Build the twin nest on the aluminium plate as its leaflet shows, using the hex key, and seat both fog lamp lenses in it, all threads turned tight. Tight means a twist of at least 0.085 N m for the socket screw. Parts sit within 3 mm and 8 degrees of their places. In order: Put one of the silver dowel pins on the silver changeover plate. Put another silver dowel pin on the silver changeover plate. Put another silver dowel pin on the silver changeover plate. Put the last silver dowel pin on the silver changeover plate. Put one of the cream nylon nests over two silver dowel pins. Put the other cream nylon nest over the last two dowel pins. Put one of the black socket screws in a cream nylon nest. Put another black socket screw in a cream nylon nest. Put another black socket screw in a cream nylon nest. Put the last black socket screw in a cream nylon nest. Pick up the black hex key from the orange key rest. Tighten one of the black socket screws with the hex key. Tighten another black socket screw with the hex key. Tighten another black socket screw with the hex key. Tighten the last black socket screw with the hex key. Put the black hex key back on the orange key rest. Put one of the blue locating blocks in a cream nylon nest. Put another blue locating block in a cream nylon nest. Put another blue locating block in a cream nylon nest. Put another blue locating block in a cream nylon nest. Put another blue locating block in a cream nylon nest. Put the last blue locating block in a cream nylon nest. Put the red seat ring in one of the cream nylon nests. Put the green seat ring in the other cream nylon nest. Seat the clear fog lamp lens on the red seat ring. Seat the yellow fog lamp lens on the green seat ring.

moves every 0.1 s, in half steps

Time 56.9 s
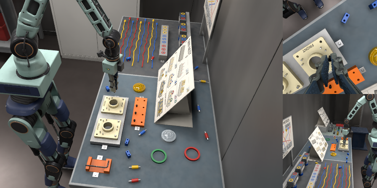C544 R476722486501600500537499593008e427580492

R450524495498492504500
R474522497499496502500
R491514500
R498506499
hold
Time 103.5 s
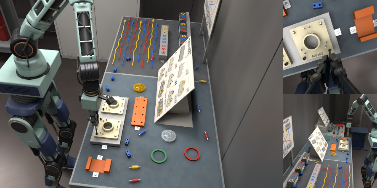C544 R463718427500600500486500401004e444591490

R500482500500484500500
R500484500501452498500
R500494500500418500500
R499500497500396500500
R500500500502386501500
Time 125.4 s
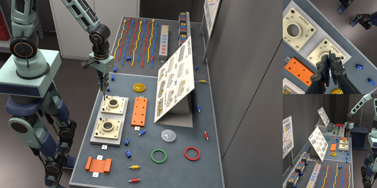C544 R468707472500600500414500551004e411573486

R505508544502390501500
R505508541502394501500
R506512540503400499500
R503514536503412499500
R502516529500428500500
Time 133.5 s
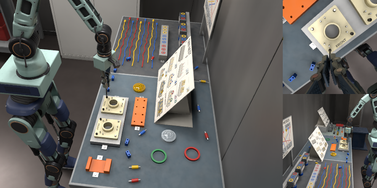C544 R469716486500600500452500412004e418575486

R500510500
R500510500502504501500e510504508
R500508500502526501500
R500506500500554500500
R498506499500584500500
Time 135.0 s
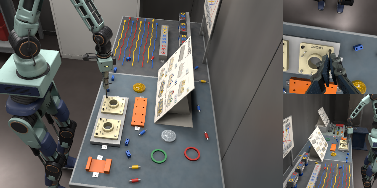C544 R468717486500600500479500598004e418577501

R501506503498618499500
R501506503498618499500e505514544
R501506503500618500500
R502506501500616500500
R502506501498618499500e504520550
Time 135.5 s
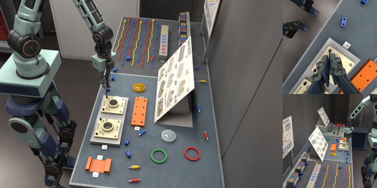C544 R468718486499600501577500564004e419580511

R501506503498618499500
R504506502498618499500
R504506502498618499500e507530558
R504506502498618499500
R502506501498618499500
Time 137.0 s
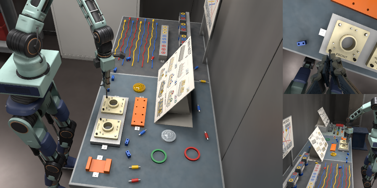C544 R469717486500600500551500414004e420594535

R502486501501454498500
R499494502502418501500
R497498501501396503500
R499500502500384500500e494466449
R497500501500382500500
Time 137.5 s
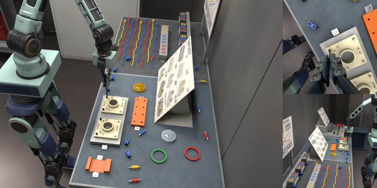C544 R469716487500600500598500482004e417585524

R496500500500380500500
R498500499502380501500
R499500497502382501500
R499500497500380500500e498484458
R498500499500380500500
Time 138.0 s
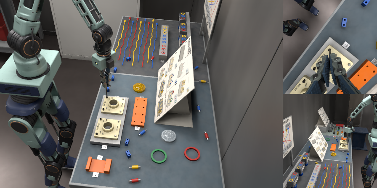C544 R468716486500600500558500582004e417579510

R498500499499382502500
R499500497499382502500
R499500497502380501500
R499500497502382501500
R501500498502382501500e500496475
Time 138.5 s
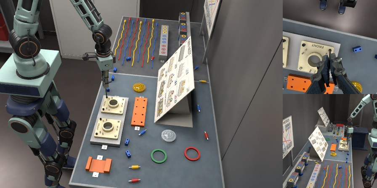C544 R468716486500600500452500588004e417576499

R503500499500382500500
R503500499500382500500
R501500498500380500500
R503502499502380501500
R502502501502382501500
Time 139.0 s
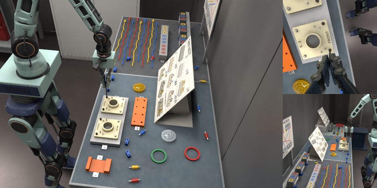C544 R469716485500600500400500496004e417575493

R502500501500380500500e502498485
R502498501500380500500
R502500501502388501500
R502500501502402501500
R500500500500440500500
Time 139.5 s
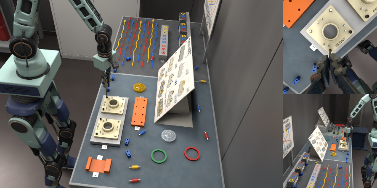C544 R469716486500600500449500414004e418575488

hold
hold
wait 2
R499502502
R499504502
R500506500
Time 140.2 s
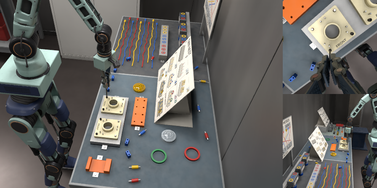C544 R469716486500600500452500412004e418575487

R500508500
R500510500502504501500
R500508500500526500500
R500504500500554500500
R498504499501584498500e498502520
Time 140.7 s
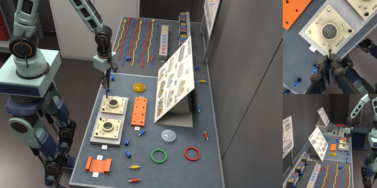C544 R469717486500600500435500424004e419576488

R498504499501604498500
R497504501498614499500
R497504501499616502500
R497504501500616500500
R497504501500618500500
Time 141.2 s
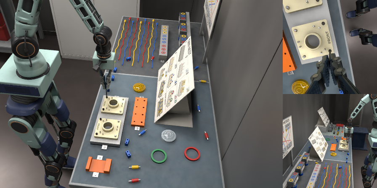C544 R468717486500600500401500516004e418576494

R498504504500618500500e503506531
R498504504500618500500
R498504504500616500500
R499504502500616500500
R499504502500618500500e504512539
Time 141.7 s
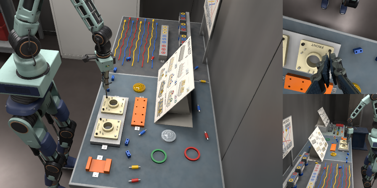C544 R468718486500600500468500595004e418577502

R500504504500618500500
R500504504500618500500
R501504503500616500500
R501504503501616498500e505520549
R503504504500618500500
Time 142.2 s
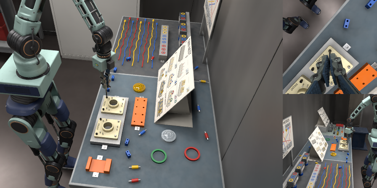C544 R468718486500600500570500572004e418581513

R503504504500618500500
R503504504500618500500
R503504504501618498500
R504504502499618497500e504538559
R504504502500616500500
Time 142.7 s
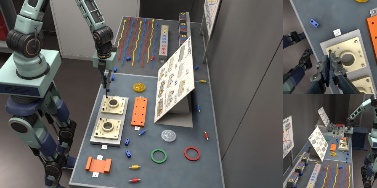C544 R469718486500600500596500471004e419588528

R504504502500612500500
R504504502500596500500
R502504501498572499500
R502504501501540498500
R502502501501516498500
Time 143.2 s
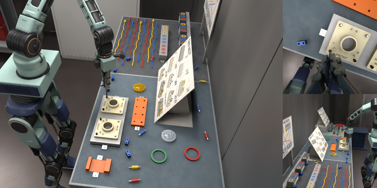C544 R469718486500600500551500414004e420596537

hold
hold
R502492501500496500500
R503484504500486500500e488492498
R501486503501452498500e487480482
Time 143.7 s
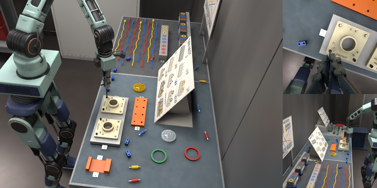C544 R469716487500600500553500415004e419595537

R499494502502418501500
R497500501502396501500
R497500501500384500500
R496500500500382500500
R496500500500380500500e495468447
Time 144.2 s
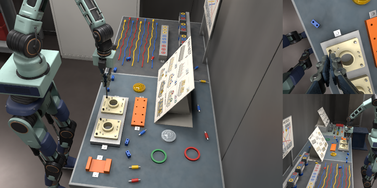C544 R469716487500600500600500494004e417585524

R498500499500382500500
R496500498499382502500
R496500498501382503500
R496500498502382501500
R499500497502382501500e498486458
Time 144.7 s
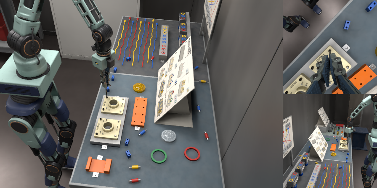C544 R468716487500600500549500587004e416579509

R499500497500382500500
R500500496500380500500
R500500496502382501500
R502500496502382501500e503494474
R501500498500382500500
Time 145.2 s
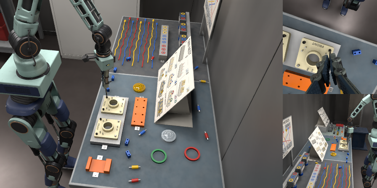C544 R468716486500600501442499582004e417576499

R501500498500382500500
R504500497500380500500
R505500498500380500500
R502500501500380500500
R502500501502380501500e502498483
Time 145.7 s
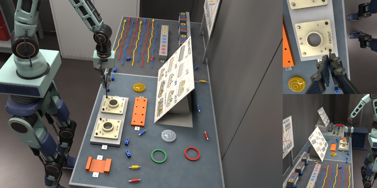C544 R469716485500600500401500484004e417575492

R502500501502382501500
R504500502500388500500
R504500502500404500500
R502500501500442500500
R500500500500480500500
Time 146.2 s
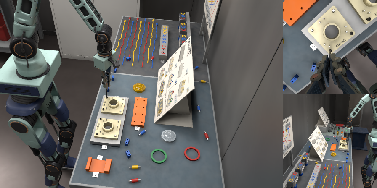C544 R469716486500600500451500413004e418575489

hold
hold
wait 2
R500502500
hold
R500504500
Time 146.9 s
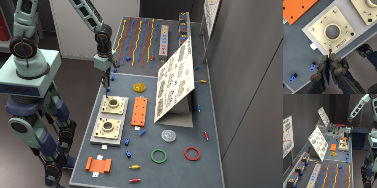C544 R469716486500600500452500412004e418575488

R498506499
R498510499
R500510500500504500500
R496506503500526500500
R495504504500554500500
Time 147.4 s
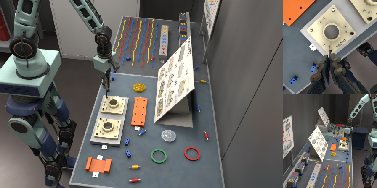C544 R469717486500600500445500417004e419576489

R495504504500582500500
R496504503502606501500e503504524
R498504504502614501500
R498504504502616501500
R501504503500618500500
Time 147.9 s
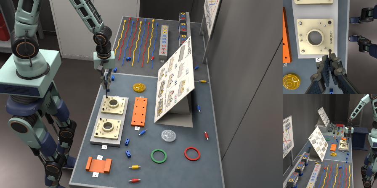C544 R469718486500600499400500495004e419576495

R501504503500616500500
R501504503501618498500e503508531
R501504503501618498500
R501504503501618498500
R502504501500618500500
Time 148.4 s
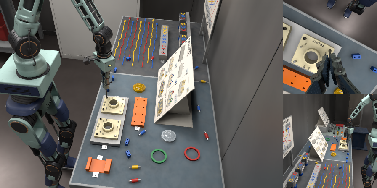C544 R468718486500600500449500586004e419578502

R502504501500618500500e505512541
R502504501498620499500
R502504501498618499500
R502504501499616497500
R502504501499616497500e501520551
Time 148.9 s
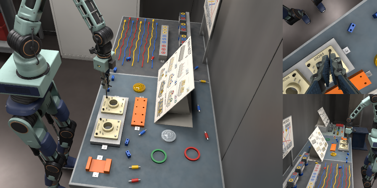C544 R468718486500600501552500585004e419581512

R502504501498618499500
R502504501498618499500
R502504501498616499500
R502504501498618499500e505538562
R502504501498618499500
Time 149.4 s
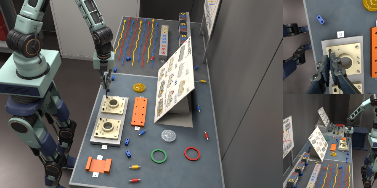C544 R468718486500600501600500493004e420588527

R502504501498618499500
R502504501498614499500e505546557
R502504501500596500500
R502504501499570502500
R502502501499540502500
